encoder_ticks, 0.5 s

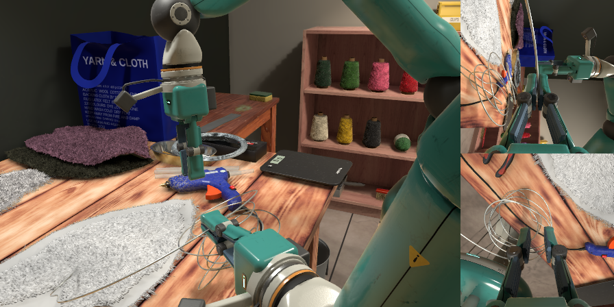R joints -11 38 83 -12 64 -7, 537 -119 195, -5 14 -99, 40 -90 -15, 19. L joints 12 47 125 -75 -70 -92, 506 34 182, 47 -88 0, 0 0 100, 0. Torso joints 523. Camera 504 452 446, -5 -93 -37, -100 6 -2
1927,2485,2997,1908,2774,1970,19,2188,2588,3469,1192,1251,1003,0,523

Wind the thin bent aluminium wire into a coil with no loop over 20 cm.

1923,2441,3078,1976,2761,2665,19,2187,2588,3469,1193,1251,1003,0,523
